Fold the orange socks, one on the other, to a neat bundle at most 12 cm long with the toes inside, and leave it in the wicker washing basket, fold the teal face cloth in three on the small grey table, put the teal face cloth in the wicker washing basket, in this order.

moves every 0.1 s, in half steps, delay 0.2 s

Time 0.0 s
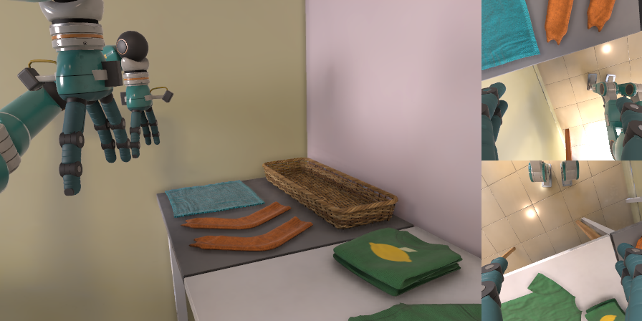C514 R451527367501600500503500600126t500425646i512574647m488574647e444482293 L437542472500600499498499400126t500575645i512426647m488426647e372509499

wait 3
L500502500500498500500
L499504502498496499500
L501506503498494499500e499508502
L501506503496492498500e501512503
L502508501496490500500
L501510503496488500500e498512504
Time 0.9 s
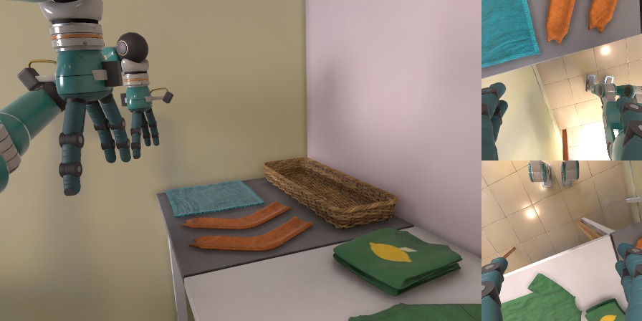C514 R450527367501600500503500600126t500425646i512574647m488574647e444482293 L437543472500600499501499400126t500575645i512426647m488426647e371510499

L503512503496488500500e500518504
L503514503494486499500e500520504
L504516502494484499500e500520504
L506516501494484499500e500520504
L506518501493482501500e502524505
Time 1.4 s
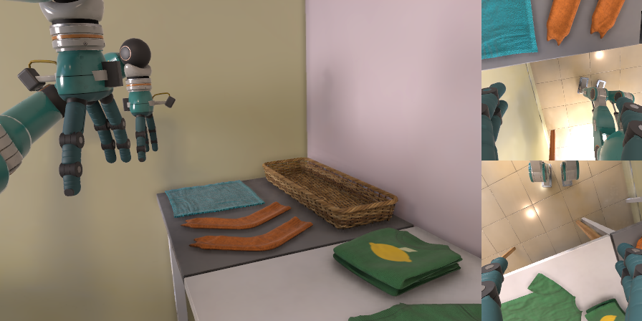C514 R451527367501600500503500600126t500425646i512574647m488574647e444482293 L438546473501600493513493401126t500575645i512426647m488426647e371514500

L506520501491482500500e502528505
L507522499491480500500e500524504
L508524497490480502500e505526504
L511524494490480502500e506532505
L515526491489480504500e511534505
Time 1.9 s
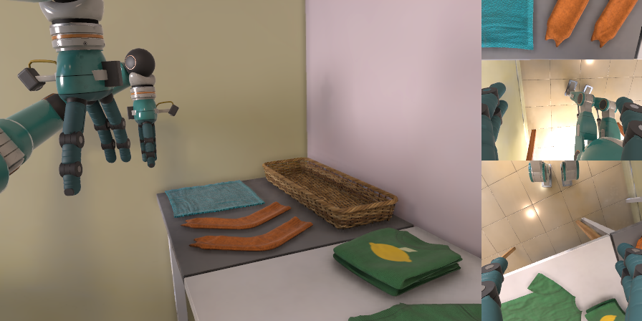C514 R451527367501600500503500600126t500425646i512574647m488574647e444482293 L439551473502599487528487405126t500575645i512426647m488426647e372520501

L516528490488478503500e514536504
L517528486488478503500e516536503
L518530484489480506500e521538503
L520530480488480508500e523536502
Re500500500 L524530476488480508500e524534500
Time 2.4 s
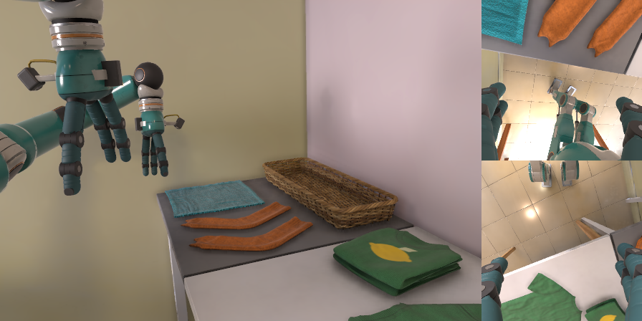C514 R450527367501600500503500600126t500425646i512574647m488574647e444482293 L444559470502597476549478415126t500575645i512426647m488426647e375529502

L526530472488480508500e528538497
L527528469488480508500e532536497
L529528465489482510500e532534497
L531526461489484510500e540532494
L530524459491484511500e541530492
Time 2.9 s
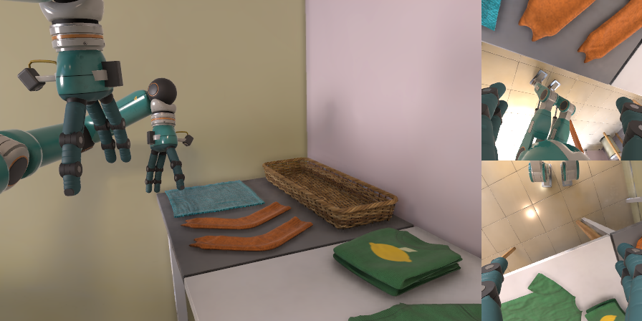C514 R450527367501600500503500600126t500425646i512574647m488574647e444482293 L450567462500594465565474429126t500575645i512426647m488426647e383539502

L530522454492484512500e546528490
L531518450492486512500e549524489
L530516448494486513500e552522486
L531514446497488512500e553516485
L529512445497488512500e555514481
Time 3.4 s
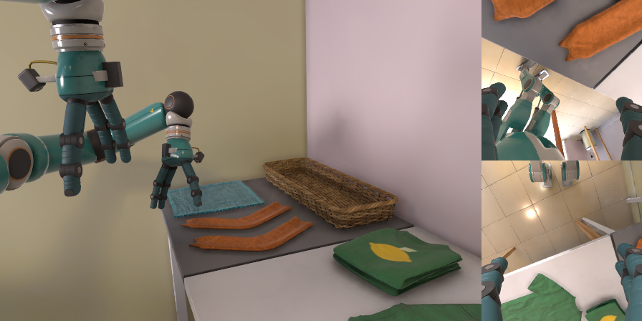C514 R451527367501600500503500600126t500425646i512574647m488574647e445482293 L458573450495591458578477441126t500575645i512426647m488426647e395546500

L527510444499488513500e552508482
L527508444501490512500
L527506446504490511500
L526502448507490510500e555492476
L525500450507490510500e552480477
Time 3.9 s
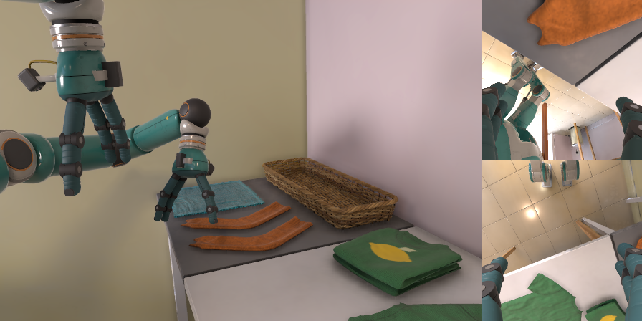C514 R451527367501600500503500600126t500425646i512574647m488574647e445482293 L465576436489589457585486449126t500575645i512426647m488426647e410549495

L523498453507488508500e547476478
L522498457510488507500e546476477
L522498462513488506500e543470478
L522496466514488504500e542470475
L520494470514488502500e537468477
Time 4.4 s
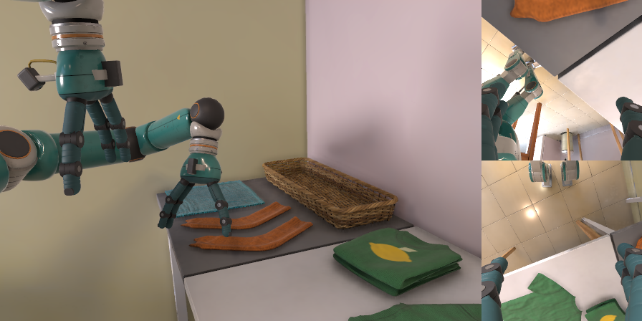C514 R450527367501600500503500600126t500425646i512574647m488574647e444482293 L472576422485592463591498458126t500575645i512426647m488426647e424544489

L519494473513488501500e531466479
L519494478513488499500e530464478
L519492482514486498500e528462477
L518490484514486498500e522462481
L517490488514486498500e519466482
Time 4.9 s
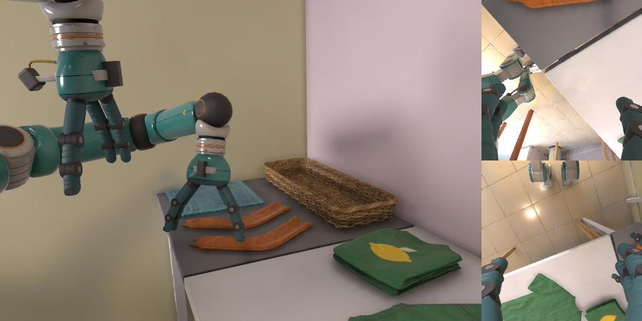C514 R451527367501600500503500600126t500425646i512574647m488574647e445482293 L478574415487596474595505469126t500575645i512426647m488426647e434535482

L518490490514486498500e516466483
L516490494512486497500e514466484
L515488496512488497500e511462485
L513488499512488497500e510466487
Re500500500 L513488499511488494500e508468488
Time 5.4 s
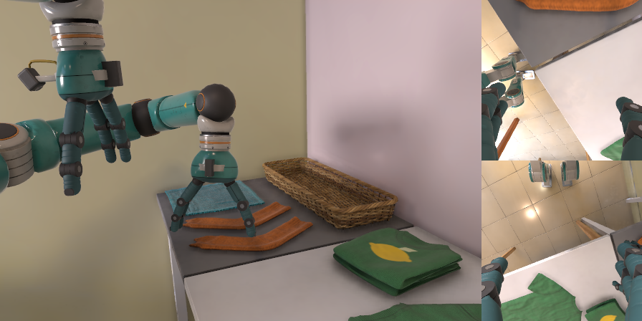C514 R451527367501600500503500600126t500425646i512574647m488574647e444482293 L483572413492599486598506483126t500575645i512426647m488426647e439526477

L513490501509488495500e505474489
L513490501509490495500e505476489
L510490502509490495500e501474492
L508492501506490496500e501478492
L507492503506492496500e501480492
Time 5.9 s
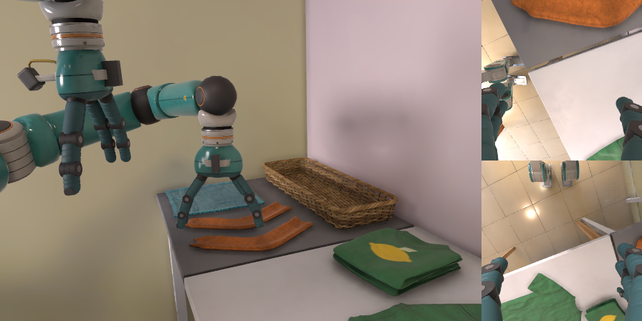C514 R450527367501600500503500600126t500425646i512574647m488574647e444482293 L486569413497600495600503494126t500575645i512426647m488426647e441517474

L507492503505494498500e501482494
L505492502503496497500
L504496502503496499500
L502498501503498499500
hold
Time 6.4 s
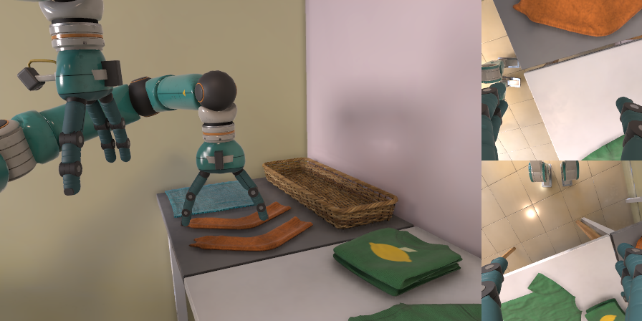C514 R450527367501600500503500600126t500425646i512574647m488574647e444482293 L488567414499600499600501500126t500575645i512426647m488426647e441512472

L500500500
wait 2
B501500502
B506501510
B513501523
B520502537
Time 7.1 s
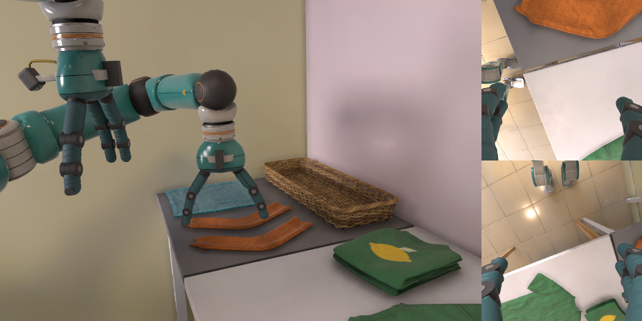C514 R451527367501600500503500600126t500425646i512574647m488574647e445482293 L488567415500600500600500502126t500575645i512426647m488426647e442512472

B527504549
B533505559
B537506567
B540506572
B541507575
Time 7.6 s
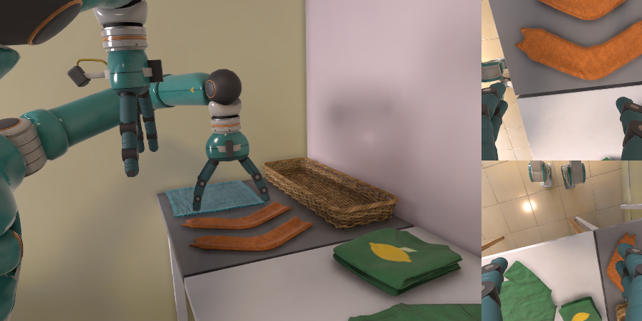C514 R460527382501600500488500599126t500425646i512574647m488574647e466482309 L491567435500600500599500516126t500575645i512426647m488426647e436512485

B541507575
B539506572
B536505567
B532505559
B527504549
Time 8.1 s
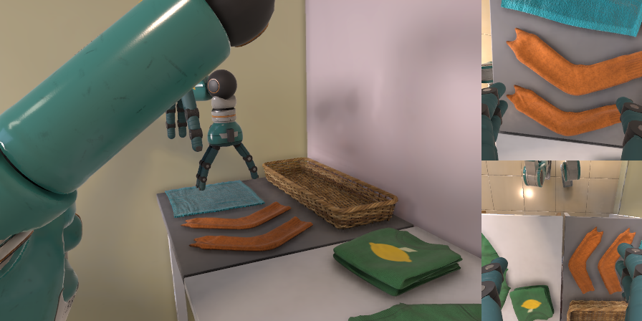C514 R473527417501600500459500591126t500425646i512574647m488574647e498482345 L487567476500600500589500545126t500575645i512426647m488426647e421512506

B521503537
B513502524
B505500510
hold
hold
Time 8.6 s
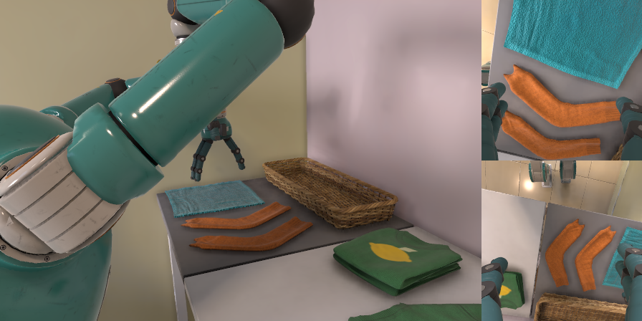C514 R476527436501600500446500584126t500425646i512574647m488574647e512482371 L480567496500600500582500557126t500575645i512426647m488426647e409512517

hold
hold
hold
hold
R499504502500506500500t500503500i500497500m500497500 L503500499t500497500i500504500m500504500
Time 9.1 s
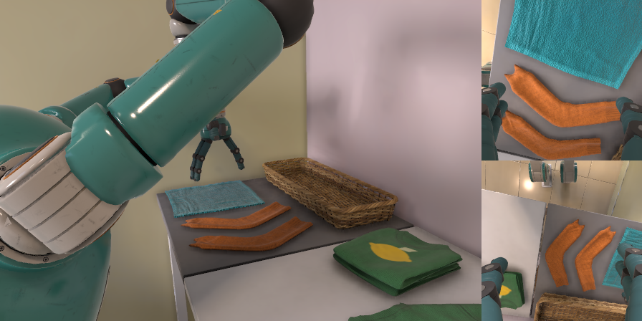C514 R475527435501600500446500584126t500425646i512574647m488574647e512482371 L480567495500600500582500557126t500575645i512426647m488426647e409512516

R499510508500514500500t500512500i500489500m500489500 L509502500t500488500i500512500m500512500
R498520514502526501500i500488500m500488500 L516504498500498500500t500488500i500512500m500512500
R496526518502536501500t500510499i500489499m500489499 L521504498500496500500t500489500i500511500m500511500
R495532520502544501500t500507499i500490499m500490499 L526504496500496500500t500493500i500511500m500511500
R496536524504550502500t500506500i500489500m500489500 L530504496500496500500t500494500i500511500m500511500
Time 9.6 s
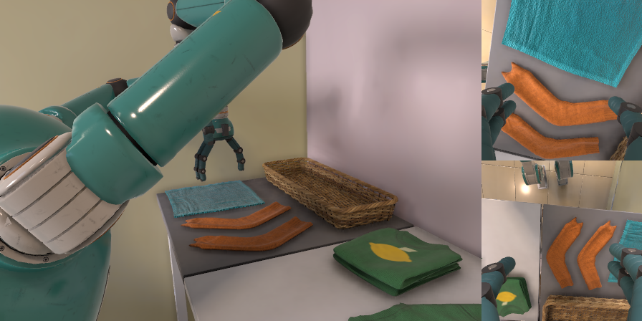C514 R475530437500600501459499591110t500436646i512563647m488563647e511482372 L482567495500600500581500558110t500564646i512437647m488437647e411513516

R495540526504554502500t500506500i500488500m500488500e490496513 L532504497500496500500t500495500i500511500m500511500
R494540528502556501500t500506500i500487500m500487500 L531506499500496500500t500494500i500511500m500511500
R494538528504554500500t500507500i500488500m500488500 L532506497501496498500t500493500i500511500m500511500
R495540526504554500500t500508500i500488500m500488500 L532506497501494498500t500492500i500511500m500511500
R495540526504554502500t500509500i500488500m500488500 L532504497t500491500i500512500m500512500
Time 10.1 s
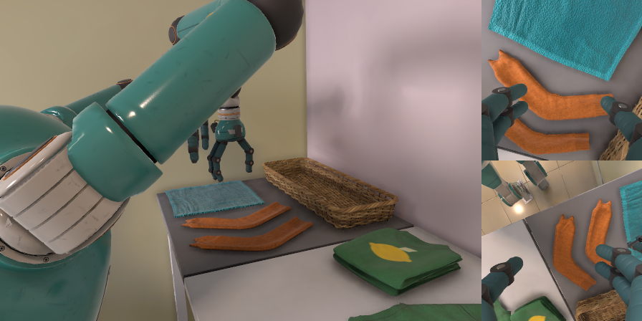C514 R473540444500600503507497600084t500445646i512546646m488546646e509482376 L490568494499600500579500561085t500555646i512453647m488453647e418514514

R495538526503554503500t500509500i500488500m500488500e487500518 L530504496500496500500t500491500i500512500m500512500
R495538526505554504500t500509500i500488500m500488500e485498518 L530506496500496500500t500491500i500512500m500512500
R495538526505554502500t500509500i500489500m500489500 L532506497500496500500t500491500i500512500m500512500
R495540526504554502500t500511500i500495500m500495500 L532504497500496500500t500490500i500506500m500506500
R495540526503554503500t500512500i500495500m500495500 L532504497500494500500t500489500i500506500m500506500
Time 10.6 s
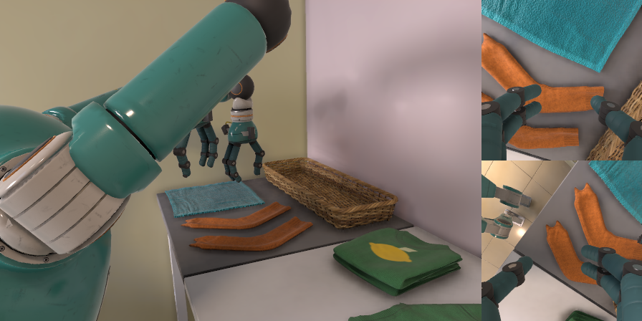C514 R472550450501600506550495586058t500456646i512531647m488531647e506482381 L498570494500600500577500564059t500544646i512468647m488468647e426515511

R495540526505554504500t500512500 L532506497t500488500i500504500m500504500
R495538526505554504500t500502500e481500522 L532506497501496498500i500501500m500501500
R495538526505556504500t500508498i500492498m500492498 L532506497501496498500t500493498i500507498m500507498
R494538528505554504500t500503500i500499500m500499500 L530506496500496500500t500496500i500501500m500501500
R494540528505552504500t500509498i500495499m500495499 L530506496500496500500t500494498i500504499m500504499
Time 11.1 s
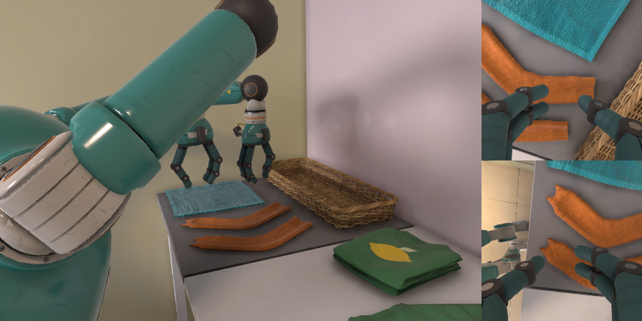C514 R471561458501600509588495546035t500470646i512523647m488523647e502484388 L508571493500600500574500568034t500528646i512477647m488477647e434516506

R494538528505550504500t500501501i500503501m500503501 L529508498500496500500t500489497i500507498m500507498
R493536530503546503500t500501501 L525512498500496500500t500499500i500499500m500499500
R492536532503538503500t500499501 L521518498500496500500
R489534534503528503500e474516532 L515522500
R488532536501522503500i500501500m500501500 L510526502501498498500
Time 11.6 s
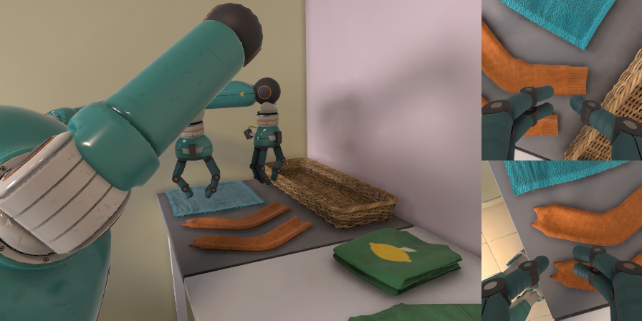C514 R469571466502599511600497505028t500476645i512521646m488521646e497487395 L515573492499600500571501570019t500519644i512483645m488483645e441518501

R489528534501518503500 L507526503
R491524529500514500500 L505524502
R493516521500508500500 L504516500
R494510513502504501500 L503510499
R498504505502502501500 L500506500
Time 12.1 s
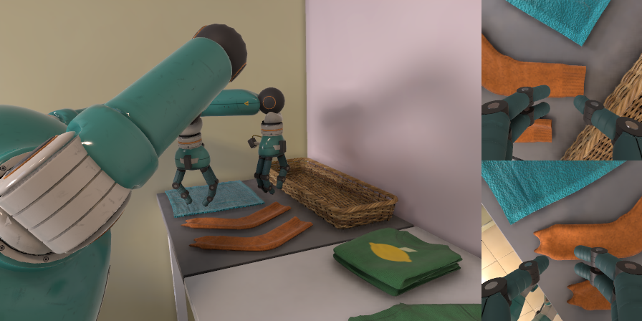C514 R466579475502599512599499484030t500476646i512523647m488523647e491493404 L518580493500600500570500571028t500523645i512478646m488478646e444522500

hold
R500500500 L500500500
hold
R500502500 L500502500
R499510502 L500508500
R499520502 L500520500
R498534504500502500500 L501532498
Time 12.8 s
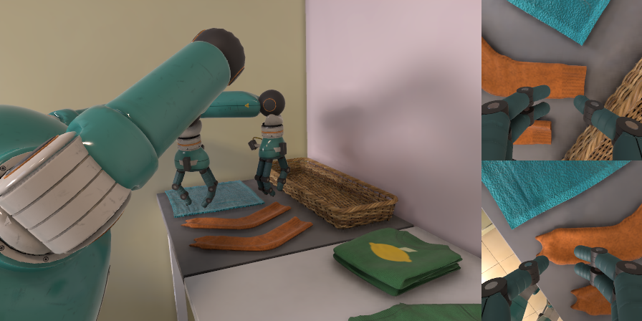C514 R465581476502599512598500482030t500476646i512523647m488523647e490494405 L518582492500600500570500571028t500523645i512478646m488478646e444522500

R497544503 L501540498499502502500
R497548503 L503544499
R498546504 L503544499500502500500
R497538503 L500536500
R497526501 L500526500500502500500
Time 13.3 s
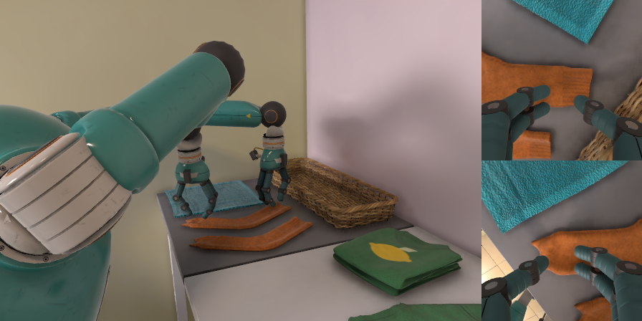C514 R465590477502599512598500482030t500476646i512523647m488523647e490500408 L518590492499600500571501571028t500523645i512478646m488478646e445527499

R498516499500502500500 L500512500
L500506500
Rm500501502
Li500499501m500499501
hold
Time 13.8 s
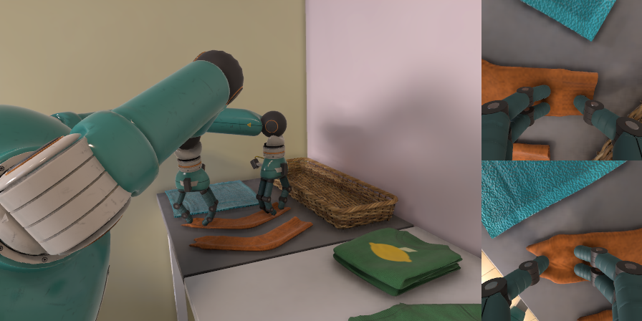C514 R465594478503599512598499481029t500476645i512523647m488522645e489503409 L518595492500600500572500570028t500523645i512479646m488479646e445529499

Rt500505500i500495500m500498502 L500506500t500496501i500504501m500504501
R501510498 L496506498t500496500
R503508497m500502501 L495506496t500495500i500505500m500505500
R505508498t500505500i500495500 L495508498t500495500i500505500m500505500
R506508496t500505500i500495500 L495506498t500495500i500505500m500505500
R508506497t500505500i500495500 L495506498t500495500i500505500m500505500
R508506497t500505500i500495500 L495506496t500495500i500505500m500505500
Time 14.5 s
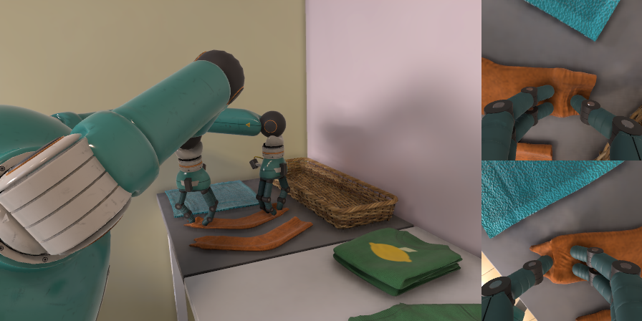C514 R465594478503599512598499481021t500481645i512518647m488520645e490503409 L518595491500600500572500570018t500518645i512483647m488483646e444529500

R510506498t500505500i500495500 L495506496t500495500i500504500m500504500
R510506498t500505498i500495498m500499501 L495508498t500494498i500504499m500504499
R511506496t500513494i500489496m500491499 L495508498t500486494i500511496m500511496
R510506498t500520489i500484492m500485496 L495506498t500480490i500516493m500516493
R505506498t500518490i500485493m500486496 Lt500482490i500515493m500515493
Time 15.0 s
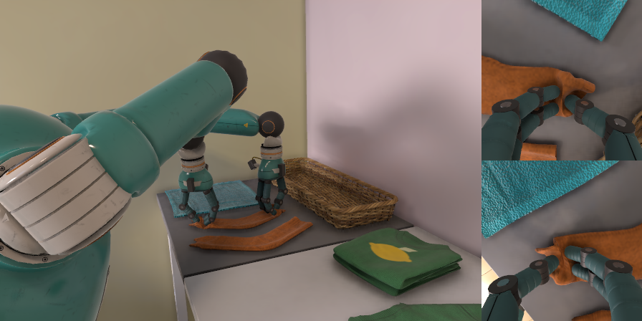C514 R467594477503599512598500481010t500488645i512512647m488520645e491503408 L517595490500600500572500570006t500512645i512490646m488490646e443529501

Rt500513494i500488495 L499504502
R498504499m500491497 L499506502t500483491m500514494
R498506499
Rt500510495i500489495m500490497
Ri500488495 L499508502i500514494
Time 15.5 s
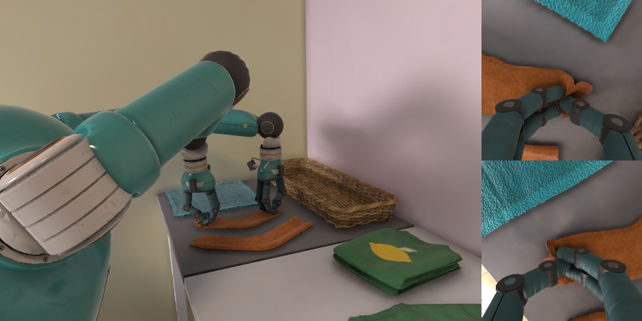C514 R468595477503599512598500481000t500501639i512503643m488510643e492503408 L516596489500600500572500570000t500506643i512494645m488494645e443529501

R500504500t500510494i500487494
R500506500m500493498
Rt500511494i500487494
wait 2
Ri500486493
Rt500512493m500493497
hold
R500500500t500510494i500488494m500494498
Rt500499499i500498498m500501501
R500498500t500483503i500514501m500514503
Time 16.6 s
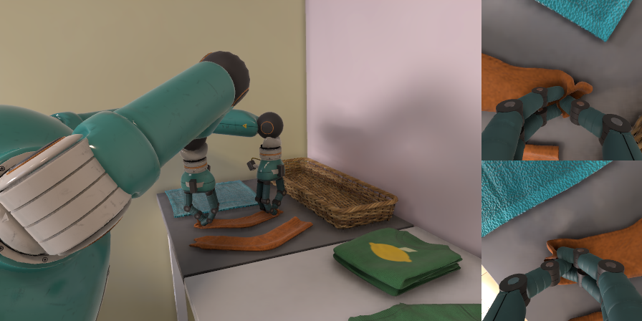C514 R468595477503599512598500481000t500502640i512502644m488505642e492503408 L516596489500600500572500570000t500506643i512495645m488494645e443529501

R500490500t500477505i500517502m500518504
R500486500t500477505i500516502m500520504
R499488502t500481503i500515502m500514502
R497494503t500490501m500507501
R497496503m500502500
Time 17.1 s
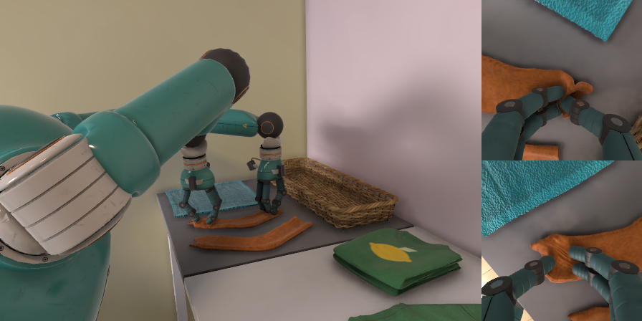C514 R468593477503599512598500481022t500481645i512518646m488522647e492502407 L516596489500600500572500570000t500506643i512495645m488494645e443529501

R497498501t500498500i500503500
R497500501
R497500503
R497500503
hold
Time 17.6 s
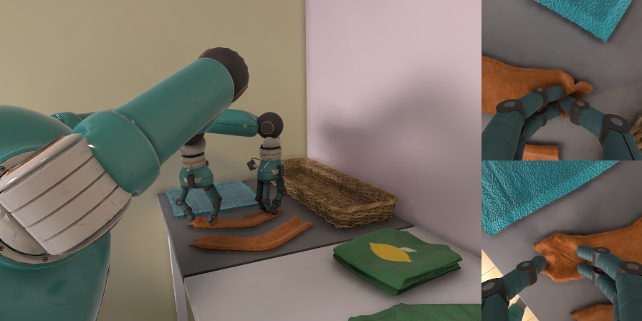C514 R467592477503599512598500481036t500473646i512526647m488526647e491502408 L516596489500600500572500570000t500506643i512495645m488494645e443529501

R500500500
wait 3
R502506501
R502512501
R501514503
R501514503
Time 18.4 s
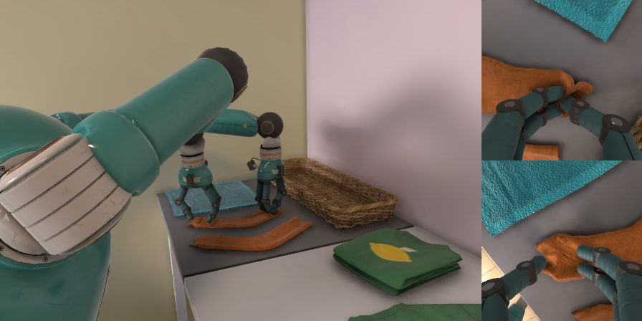C514 R467592477502599512598500481036t500473646i512526647m488526647e491502408 L516596489500600500572500570000t500506643i512495645m488494645e443529501

R502510501
hold
hold
Rt500505500i500495500m500496501
R502508501
R506508501t500505500i500495500
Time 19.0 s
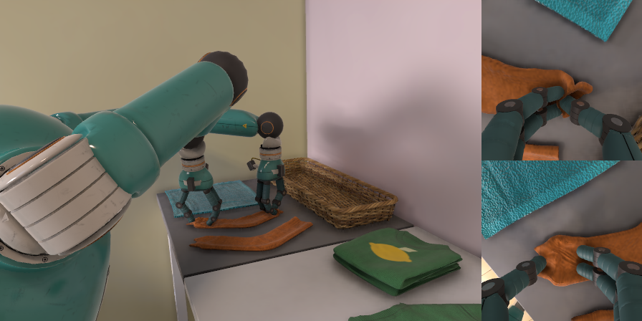C514 R467594477503599512598499481036t500473646i512526647m488525646e491503408 L516596489500600500572500570000t500506643i512495645m488494645e443529501

R507508499t500505500i500495500m500496501
R507506499t500505500i500495500m500496501
R507506499t500505500i500495500m500496501
R507508499t500505500i500495500m500496501
R507508499t500505500i500495500m500496501
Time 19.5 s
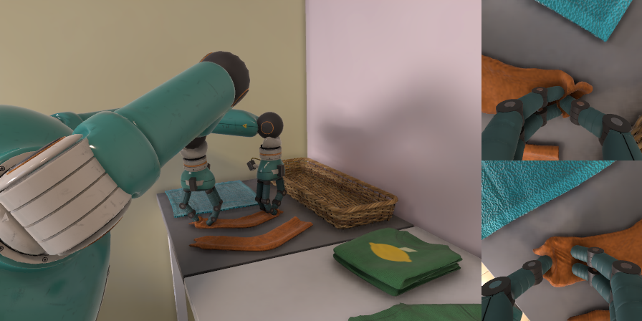C514 R468594477503599512598499481021t500481646i512518647m488519646e492503408 L516596489500600500572500570000t500506643i512495645m488494645e443529501

R507508499t500505500i500495500m500497501
R507508499t500505500i500495500m500497501
R507508499m500497501
R507508499m500497501
R507508499t500506498i500495498m500498500
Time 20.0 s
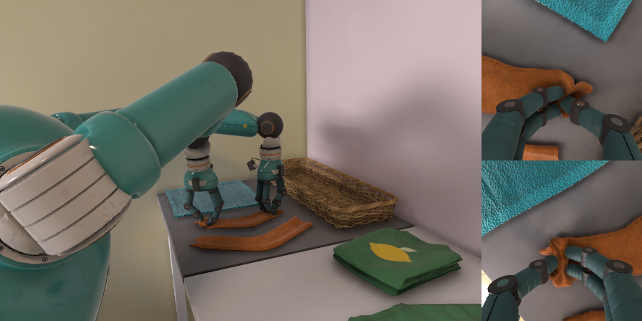C514 R470594477503599512598500481008t500487646i512512647m488513646e493503407 L516596489500600500572500570000t500506643i512495645m488494645e443529501

Rt500515493i500488495m500492497
Rt500522488i500482492m500487494
Rt500520488m500487494
R500506500t500519489
R500508500
hold
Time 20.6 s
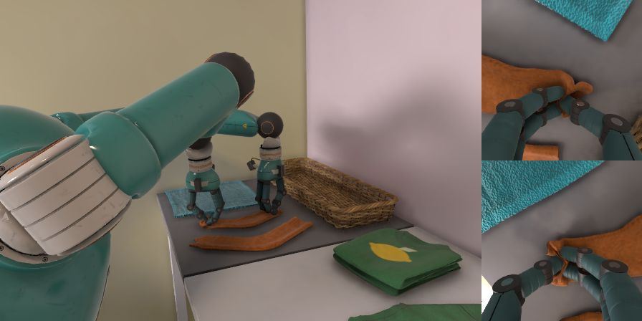C514 R471594477503599512598500481000t500493644i512507645m488507644e494504407 L516596489500600500572500570000t500506643i512495645m488494645e443529501

hold
hold
R500508500
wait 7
R500498500 L500496500
R501486498 L501484498
R503464493 L502462495t500482490i500514493m500514493
R504444486497500501500 L504442486
R508434473 L509434471
R515436456495500502500e518450460 L514434454
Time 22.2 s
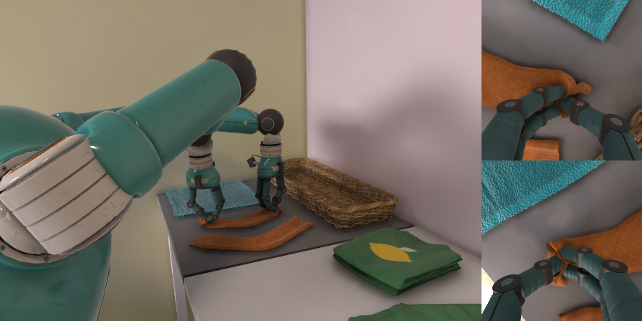C514 R472591476502599512598500481000t500493644i512507646m488507644e495502406 L516592489499600500572501570000t500506643i512495645m488494645e443527501

R522448437492500503500 L521448435
R526464424490500502500 L527464420
R529482412490500502500 L530482410
R530498410490502502500 L531498407
R529514417490502502500e532484449 L528514414
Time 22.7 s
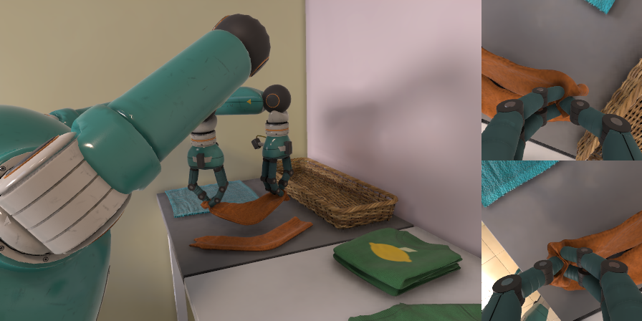C514 R475577465501600508598500481000t500493644i512506646m488507644e501490394 L520578477500600500572500570000t500506643i512495645m488494645e449520494

R525526430493500501500 L525526430501500498500
R513540457496500500500 L515540458
R504552486 L505552485
R497556512497500501500 L497556512
R490552526 L490552526
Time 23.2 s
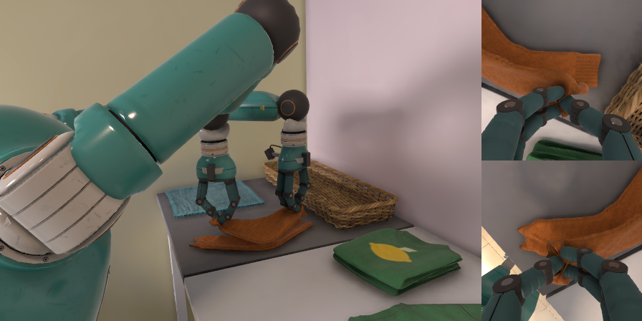C514 R483579443500600501598500480000t500493644i512506646m488507644e509487382 L527580455500600500572500570000t500506643i512495645m488494645e458522482

R488542525 L490542526
R488534517m500488495 L495532520t500483490
R490520508t500510494i500493496m500495498 L500522511t500490494i500507496m500507496
R490510502t500493500i500508500m500508501 L503512508t500505500i500494500m500494500
R488504501t500482501i500518501m500517502 L504504506t500516502i500484501m500485501
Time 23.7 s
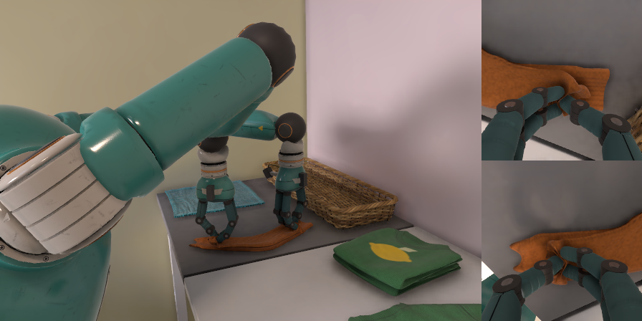C514 R480593447499600499598500480000t500493644i512506646m488507644e508495390 L526594459500600500572500570000t500506643i512495645m488494645e457529486

R487502501t500479502i500520501m500519502e488492508 L504502506t500518503i500483502m500483502
R487502501i500519502m500518502e488492508 L505502504t500516502i500483502m500484502
R487502499t500493501i500515502m500514502e493498506 L505502504t500512501i500487501m500488501
R489502500i500512501m500511501 L505502504m500491501
R491504500500500500500 L505498504t500506501i500493501
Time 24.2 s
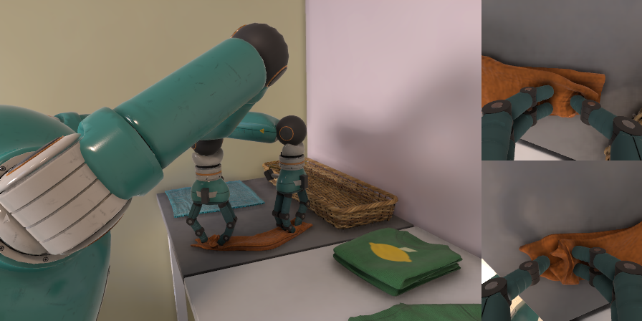C514 R477594448500600500598500480030t500475645i512522645m488522646e506495392 L527595461500600500572500570023t500521645i512481646m488480646e457530485

R491504500i500506501m500505501 L505486504t500498500i500501500m500501500
R494504499i500503501m500502501 L503474503t500488497i500510498m500510498
R496504498i500501501m500500501 L500458509t500479493i500518495m500517495
Ri500498501m500498501 L494450519t500478491i500518494m500518494
R499506497i500497501m500496501 L482452540t500506503i500497502m500497502
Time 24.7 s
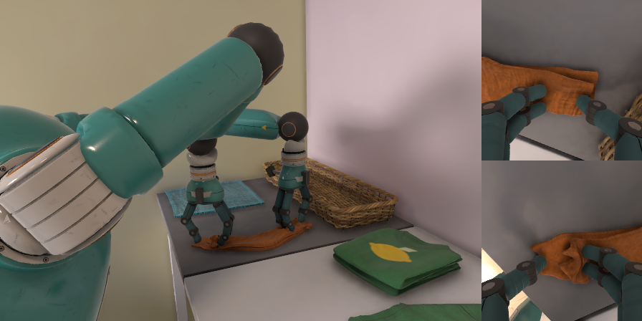C514 R475594448500600500598500480042t500473646i512532646m488532646e505494393 L528593462500600500572500570035t500526645i512474646m488474646e457528485

R499508497i500496501m500495501 L473460560m500491504
R498512499i500495500m500494500 L466468575
Ri500495500m500494500 L467474577t500507502
R496514498i500494500m500494500 L475482561
Ri500494500m500494500 L482488540i500499500
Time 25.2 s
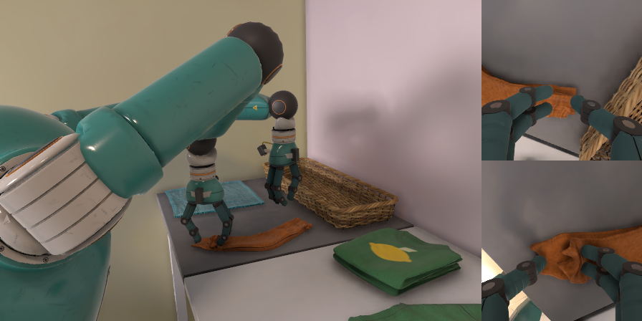C514 R475594448501600500598499480040t500473646i512530647m488530647e504494393 L523580474500600500572500570024t500521645i512480646m488480646e450522493

R497514497m500494500 L491494520
Ri500495500
Rm500496500
hold
Rt500504500i500494500m500494500
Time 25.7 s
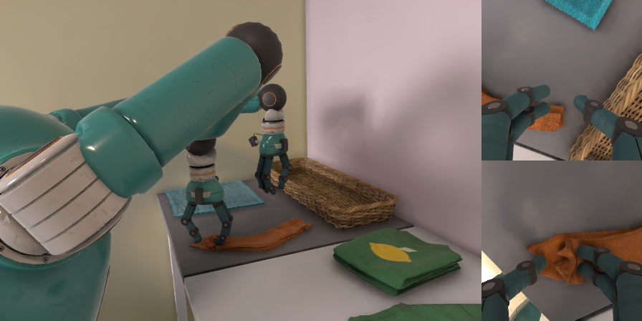C514 R475594448501600500598499480035t500473646i512526647m488525647e504494394 L518577484500600500572500570028t500523646i512478647m488479647e445521498

R494510499t500505500i500495500
R491508500t500505500i500495500
R489508500t500505500i500496500m500496500
R489506500t500505500i500496501m500496501
R491506500t500505500
R491506500t500505500i500496501m500496501
